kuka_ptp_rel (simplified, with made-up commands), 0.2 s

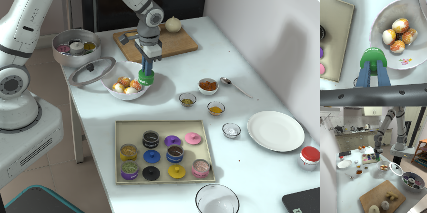R joints 25 24 117 0 39 2, 474 -198 158, 0 0 -100, 46 89 0, 12. Torso joints 485. Base. Camera -519 -874 1086, 63 39 -67, 57 -82 7

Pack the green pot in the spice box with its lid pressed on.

PTP_REL {A1 -5.75, A2 -0.64, A3 1.06, A4 0.02, A5 -0.45, A6 5.73}
GRIP(0.4)
